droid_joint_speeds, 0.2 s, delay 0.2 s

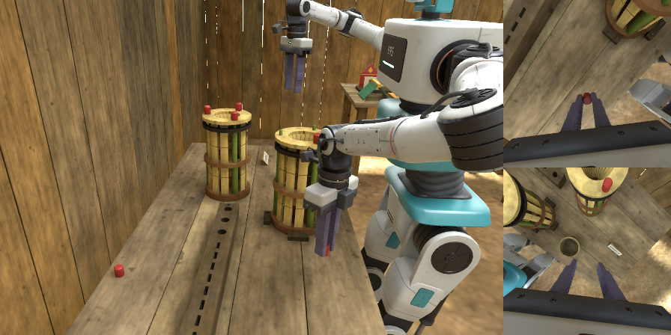R joints 117 69 -99 118 106 -100 19, 372 -312 348, 0 0 -100, 51 -86 1, 50. L joints 85 70 -115 133 68 -70 24, 299 274 110, 0 0 -100, -68 -73 0, 21. Torso joints 391. Base. Camera 418 957 608, 7 -91 -41, -100 -8 2

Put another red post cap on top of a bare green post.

[0.00, 0.00, 0.00, 0.00, 0.00, 0.00, 0.00, 0.61, 0.30, -0.45, 0.39, -0.19, 0.60, -0.35, 0.14, 0.90, 0.000, 0.000, 0.000, 0.00]
